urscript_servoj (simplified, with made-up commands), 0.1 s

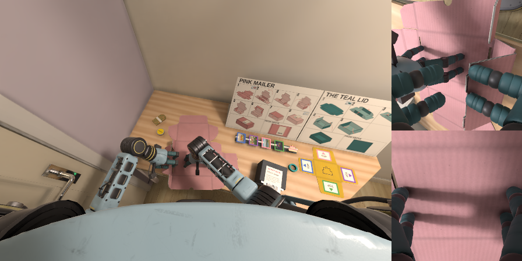R joints 8 -3 -42 72 3 -80 -48, 355 -10 15, 1 0 -100, 1 100 0, 112, tips 18 -65 131, 19 67 131, -19 67 131, -19 -66 132. L joints -15 14 -12 113 39 -87 -74, 319 108 119, -1 -49 -87, 1 87 -49, 24, tips 19 19 109, 19 -21 109, -19 -21 109, -19 18 109. Torso joints 871. Base. Head 0 60. Camera 117 -2 775, 50 0 -87, 0 -100 0
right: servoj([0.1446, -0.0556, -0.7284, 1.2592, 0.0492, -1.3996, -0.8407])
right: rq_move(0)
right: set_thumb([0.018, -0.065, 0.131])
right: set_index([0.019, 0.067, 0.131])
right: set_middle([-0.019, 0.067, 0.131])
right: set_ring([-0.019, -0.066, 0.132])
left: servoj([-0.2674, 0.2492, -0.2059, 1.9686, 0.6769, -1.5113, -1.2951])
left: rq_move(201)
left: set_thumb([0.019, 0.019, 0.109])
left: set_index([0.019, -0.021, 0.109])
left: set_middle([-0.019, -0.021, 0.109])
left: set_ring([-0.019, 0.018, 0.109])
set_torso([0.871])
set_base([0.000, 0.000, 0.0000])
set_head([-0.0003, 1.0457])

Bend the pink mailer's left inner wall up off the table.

right: servoj([0.1454, -0.0565, -0.7235, 1.2372, 0.0551, -1.3824, -0.8416])
right: rq_move(25)
right: set_thumb([0.019, -0.061, 0.134])
right: set_index([0.019, 0.063, 0.133])
right: set_middle([-0.019, 0.063, 0.132])
right: set_ring([-0.019, -0.062, 0.133])
left: servoj([-0.2752, 0.2869, -0.1526, 1.9896, 0.7363, -1.5366, -1.3162])
left: rq_move(197)
left: set_thumb([0.019, 0.020, 0.109])
left: set_ring([-0.019, 0.020, 0.109])
set_base([0.000, 0.000, -0.0005])
